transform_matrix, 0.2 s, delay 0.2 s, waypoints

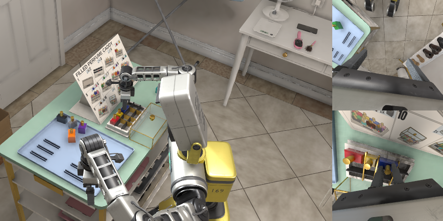R 287 -560 831, 0 0 -100, 3 -100 0, 23. L 380 136 1107, 0 0 -100, 0 100 0, 110. Base. Camera 297 901 2207, -11 -72 -69, -99 4 12
right matrix: 1.000 0.031 0.002 0.287 0.031 -1.000 0.001 -0.560 0.002 -0.001 -1.000 0.831; gripper: 0.023
left matrix: -1.000 -0.001 0.000 0.380 -0.001 1.000 0.000 0.136 0.000 0.000 -1.000 1.107; gripper: 0.110
base: 0.000 0.000 0.000

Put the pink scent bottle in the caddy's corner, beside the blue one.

right matrix: 1.000 0.031 0.003 0.270 0.031 -1.000 0.001 -0.567 0.003 -0.001 -1.000 0.880; gripper: 0.022
left matrix: -1.000 -0.001 0.000 0.380 -0.001 1.000 0.000 0.136 0.000 0.000 -1.000 1.108
